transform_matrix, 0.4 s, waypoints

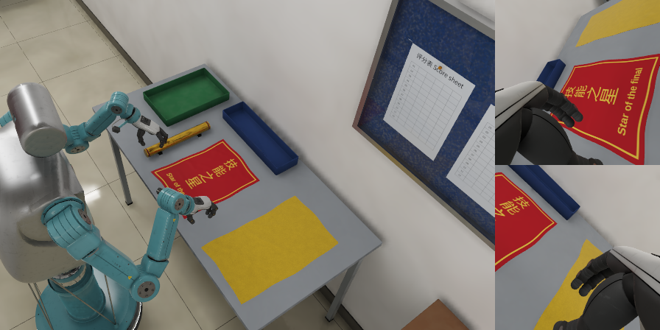R 470 -256 948, 0 0 -100, 100 0 0, 47, tips 15 16 124, 21 78 126, 4 79 125. L 477 149 945, 0 1 -100, -83 56 0, 57, tips 15 -12 125, 21 -83 126, 4 -86 125. Base. Camera 59 -1062 2324, 38 51 -77, 84 -55 5
right matrix: 0.000 1.000 -0.001 0.470 1.000 0.000 -0.001 -0.256 -0.001 -0.001 -1.000 0.948; gripper: 0.047; thumb: 0.015 0.016 0.124; index: 0.021 0.078 0.126; middle: 0.004 0.079 0.125
left matrix: -0.560 -0.828 0.000 0.477 -0.828 0.560 0.006 0.149 -0.005 0.004 -1.000 0.945; gripper: 0.057; thumb: 0.015 -0.012 0.125; index: 0.021 -0.083 0.126; middle: 0.004 -0.086 0.125
base: 0.000 0.000 0.000

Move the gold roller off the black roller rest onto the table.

right matrix: 0.000 1.000 0.000 0.483 1.000 0.000 0.000 -0.243 0.000 0.000 -1.000 0.960; gripper: 0.036; thumb: 0.016 0.026 0.124; index: 0.021 0.070 0.125; middle: 0.004 0.075 0.125
left matrix: -0.785 -0.619 0.002 0.516 -0.619 0.785 -0.002 0.179 0.000 -0.003 -1.000 0.953; gripper: 0.062; thumb: 0.015 -0.008 0.125; index: 0.021 -0.085 0.126
